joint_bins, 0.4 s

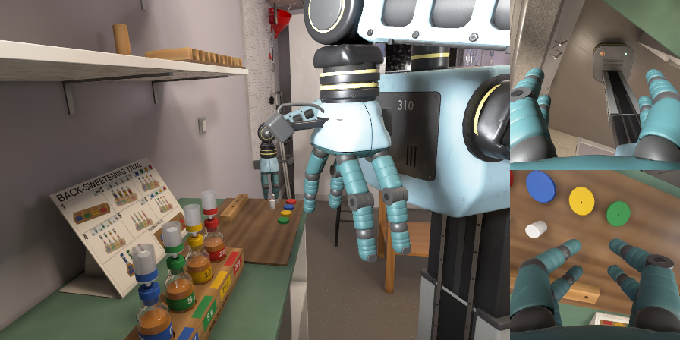R joints 81 129 -103 113 -92 69 85, 188 -571 108, 1 1 -100, 19 98 1, 31, tips 18 -24 131, 19 24 131, -19 24 131, -19 -24 131. L joints 115 64 -88 131 -65 101 -20, 331 200 331, 0 0 -100, 0 -100 0, 112, tips 19 66 131, 19 -66 131, -19 -66 131, -19 66 131. Torso joints 830. Base. Camera 517 514 485, -24 -94 -25, -96 26 -6

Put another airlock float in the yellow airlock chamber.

143 118 102 69 140 116 77 72 128 128 128 128 128 128 128 128 128 128 128 128 127 129 126 130 126 126 128 255 128 128 128 128 128 128 128 128 128 128 128 128 132 128 128 128
